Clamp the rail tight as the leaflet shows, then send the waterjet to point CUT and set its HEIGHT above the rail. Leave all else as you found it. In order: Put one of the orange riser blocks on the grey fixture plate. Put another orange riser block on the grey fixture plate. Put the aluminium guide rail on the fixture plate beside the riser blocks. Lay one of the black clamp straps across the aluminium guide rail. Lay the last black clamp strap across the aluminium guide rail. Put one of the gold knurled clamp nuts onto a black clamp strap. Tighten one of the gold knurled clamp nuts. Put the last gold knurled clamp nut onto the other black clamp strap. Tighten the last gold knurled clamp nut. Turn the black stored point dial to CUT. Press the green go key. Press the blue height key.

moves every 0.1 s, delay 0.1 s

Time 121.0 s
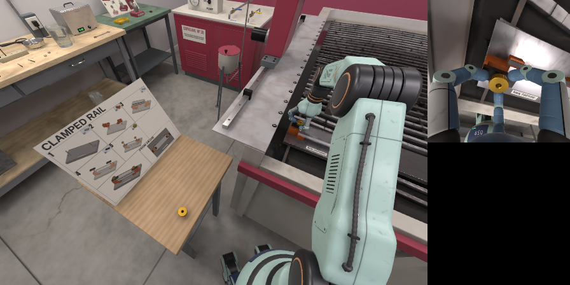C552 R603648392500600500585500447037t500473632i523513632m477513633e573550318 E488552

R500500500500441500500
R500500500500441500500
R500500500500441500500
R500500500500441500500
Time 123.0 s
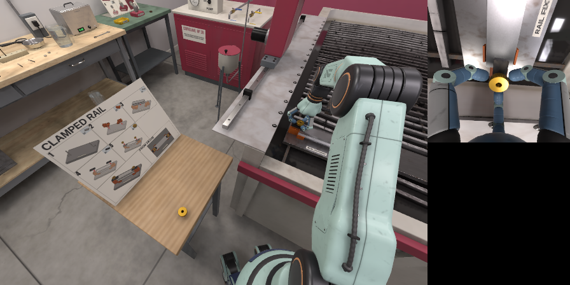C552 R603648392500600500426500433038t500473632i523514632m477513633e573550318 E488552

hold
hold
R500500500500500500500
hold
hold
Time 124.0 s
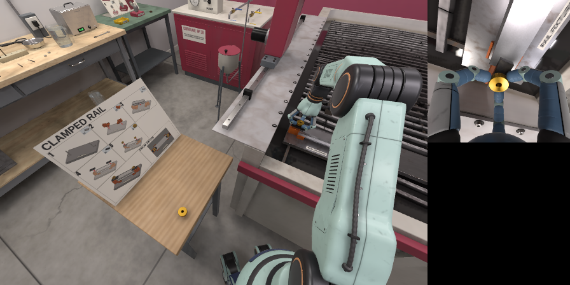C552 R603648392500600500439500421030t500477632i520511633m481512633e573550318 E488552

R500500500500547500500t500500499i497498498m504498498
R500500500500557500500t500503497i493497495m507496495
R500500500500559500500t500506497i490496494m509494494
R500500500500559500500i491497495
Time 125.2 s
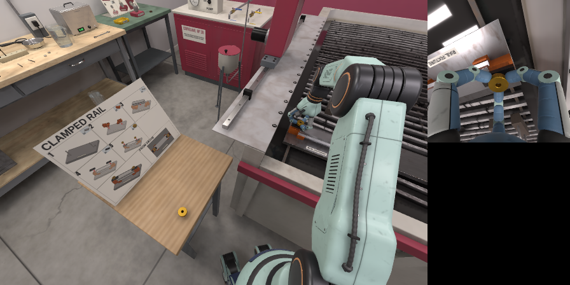C552 R603648392500600500499500600027t500478631i518510632m482510632e573550317 E488552

R500500499500559500500
R500499500500559500500
R500499500500559500500
R500500499500559500500
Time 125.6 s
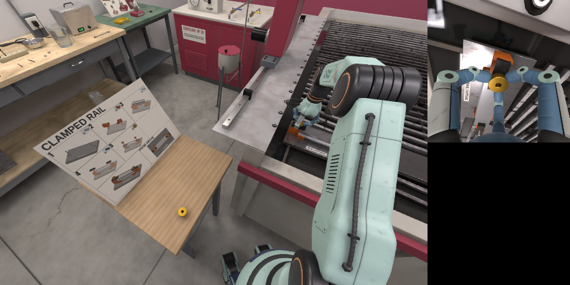C552 R603648392500600500577500564027t500478631i518510632m482510632e573550318 E488552

R500500499500559500500
R500499500500559501500
R499499500500559500500
R499500500500559500500
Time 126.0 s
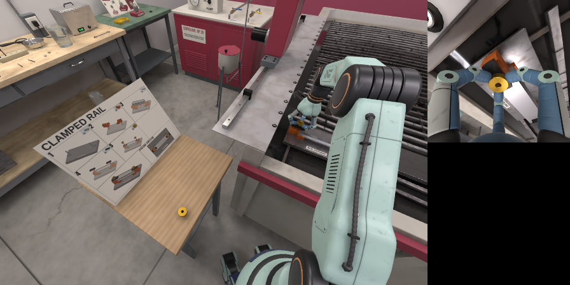C552 R603648392500600500598500481027t500478631i518510632m482510632e573551318 E488552

R499500500501559500500
R500499500500559500500
R500499500500558500500
R499500500500559500500
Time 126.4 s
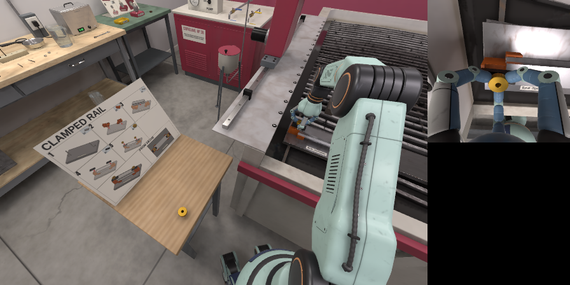C552 R603648392500600500547500412027t500478631i518510632m482510632e573550318 E488552

R499500500500555500500
R500500500500534500500
R500499500500512500500
hold
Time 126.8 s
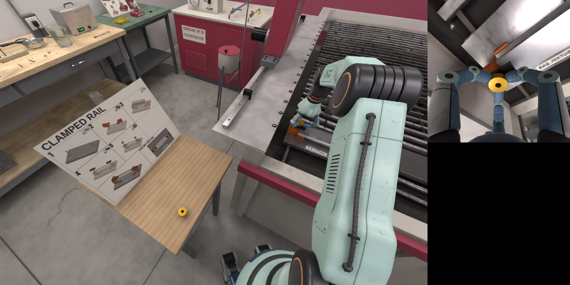C552 R603648392500600500486500401027t500478631i518510632m482510632e573550318 E488552

Rt500502499i496498498m505496497
Ri497499498m504497498
Rt500501499i499499499m501499499
R500500501t500499500i501500500m499501500
R500500501500499500500t500497500i502501500m498502500
R500500500500494500500t500496500i503502500m497502500
R500500500500474500500
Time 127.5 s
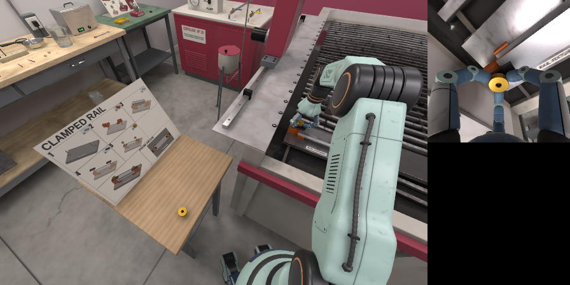C552 R603648392500600500487500401031t500476632i520511632m480512633e573550318 E488552

R500500500500453500500m498501500
R500500500500443500500i502501500m498501500
R500500500500441499500t500500501
R500500500500441499500t500500501
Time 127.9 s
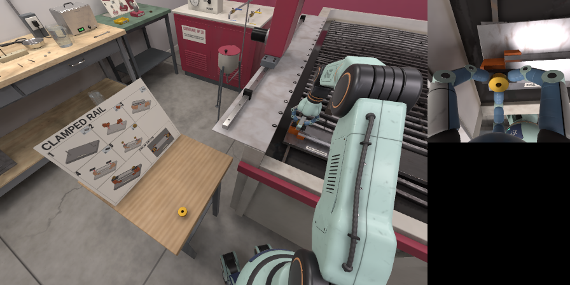C552 R603648392500600500554500416037t500473632i522513632m477513633e573550318 E488552

R500500500500442500500
R500500500500441500500
R500500500500442500500
R500500500500441500500
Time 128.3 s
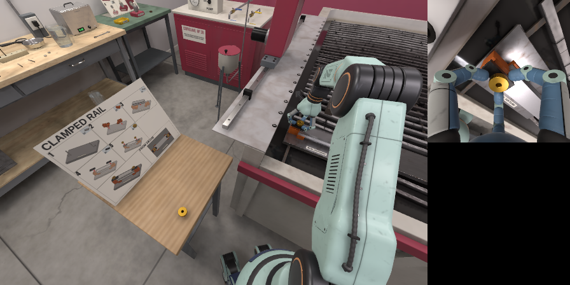C552 R603648392500600500599500488038t500473633i523513632m477514633e573550318 E488552

R500500500500441500500
R500500500500441500500
R500500500500441500500
R500500500500442500500
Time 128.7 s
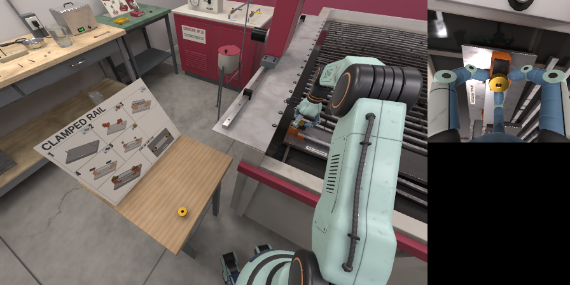C552 R603648392500600500571500570038t500473633i523513632m477514633e573550318 E488552

R500500500500441500500
R500500500500441500500
R500500500500442499500
R500500500500441499500
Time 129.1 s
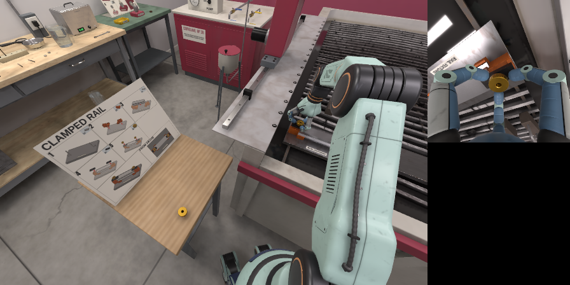C552 R603648392500600500491500600038t500473633i523513632m477514633e573550318 E488552

R500500500500442500500
R500500500500442500500
R500500500500441500500
R500500500500441500500
